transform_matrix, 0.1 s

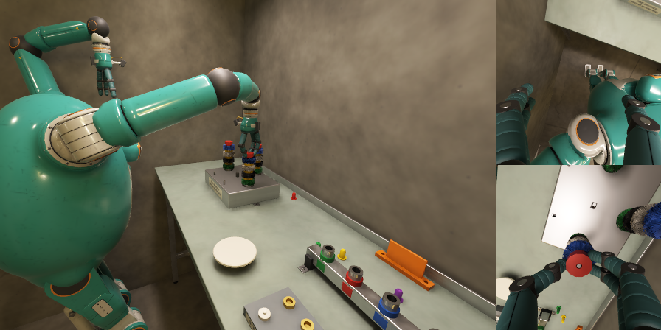R 568 -175 214, 0 1 -100, 99 17 0, 28, tips 0 -23 145, 12 22 146, -12 21 146. L 189 266 427, 0 0 -100, 0 -100 0, 126, tips 0 75 145, 12 -74 147, -12 -74 147. Base. Camera -78 -863 489, 65 69 -33, 74 -67 3
right matrix: -0.168 0.986 0.004 0.568 0.986 0.168 0.007 -0.175 0.006 0.005 -1.000 0.214; gripper: 0.028; thumb: 0.000 -0.023 0.145; index: 0.012 0.022 0.146; middle: -0.012 0.021 0.146
left matrix: 1.000 0.000 0.000 0.189 0.000 -1.000 -0.003 0.266 0.000 0.003 -1.000 0.427; gripper: 0.126; thumb: 0.000 0.075 0.145; index: 0.012 -0.074 0.147; middle: -0.012 -0.074 0.147
base: 0.000 0.000 0.000

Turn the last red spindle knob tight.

right matrix: -0.171 0.985 0.006 0.570 0.985 0.171 0.005 -0.176 0.004 0.007 -1.000 0.214; gripper: 0.013; thumb: 0.000 -0.002 0.137; index: 0.012 0.005 0.140; middle: -0.012 0.007 0.141
